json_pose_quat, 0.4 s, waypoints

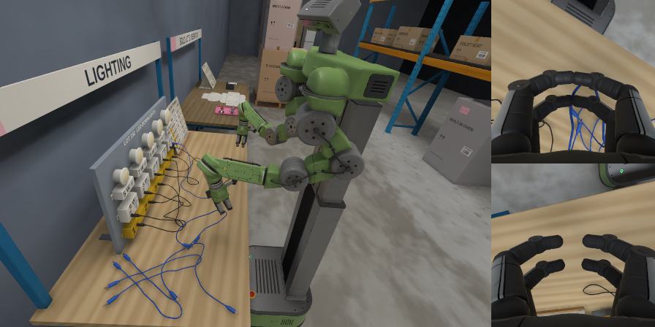R 271 -485 919, 0 0 -100, 18 98 0, 22, tips 18 -19 131, 18 19 131, -18 19 131, -18 -20 131. L 342 116 919, -24 -11 -96, -46 89 1, 0, tips 18 5 131, 18 -5 132, -18 -7 132, -18 6 131. Base. Camera 321 857 1636, -6 -84 -54, -100 1 10
{"right": {"position": [0.271, -0.485, 0.919], "rotation": [0.001, 0.090, 0.996, 0.002], "gripper": 0.022, "thumb": [0.018, -0.019, 0.131], "index": [0.018, 0.019, 0.131], "middle": [-0.018, 0.019, 0.131], "ring": [-0.018, -0.020, 0.131]}, "left": {"position": [0.342, 0.116, 0.919], "rotation": [0.133, 0.235, -0.963, 0.026], "gripper": 0.000, "thumb": [0.018, 0.005, 0.131], "index": [0.018, -0.005, 0.132], "middle": [-0.018, -0.007, 0.132], "ring": [-0.018, 0.006, 0.131]}, "base": [0.000, 0.000, 0.000]}

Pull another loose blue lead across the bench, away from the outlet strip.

{"right": {"rotation": [0.001, 0.090, 0.996, 0.001], "thumb": [0.018, -0.020, 0.131], "middle": [-0.018, 0.020, 0.131], "ring": [-0.018, -0.019, 0.131]}, "left": {"position": [0.281, 0.081, 0.899], "rotation": [0.131, 0.338, -0.931, 0.044], "thumb": [0.018, -0.011, 0.119], "index": [0.018, 0.020, 0.112], "middle": [-0.018, 0.019, 0.112], "ring": [-0.018, -0.019, 0.112]}}
